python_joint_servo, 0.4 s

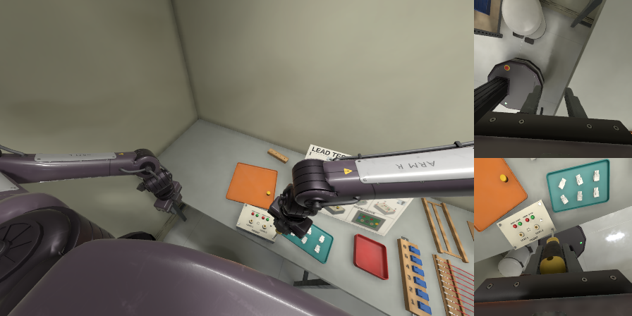R joints 109 18 -120 125 -61 1 35, 326 -57 207, 1 -1 -100, -39 -92 1, 33. L joints 85 87 -122 121 -57 -18 35, 292 366 103, 0 0 -100, 99 12 0, 42. Torso joints 829. Base. Head 20 50. Camera 127 29 755, 60 22 -77, 34 -94 0
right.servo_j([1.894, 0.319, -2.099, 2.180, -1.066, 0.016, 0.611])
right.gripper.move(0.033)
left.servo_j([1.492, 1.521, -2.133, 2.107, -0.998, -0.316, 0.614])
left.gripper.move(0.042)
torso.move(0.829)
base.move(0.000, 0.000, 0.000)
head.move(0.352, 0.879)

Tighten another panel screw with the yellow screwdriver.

right.servo_j([1.968, 0.301, -2.169, 2.202, -0.967, 0.032, -0.179])
right.gripper.move(0.000)
left.servo_j([1.493, 1.522, -2.132, 2.109, -1.001, -0.316, 0.615])
torso.move(0.828)
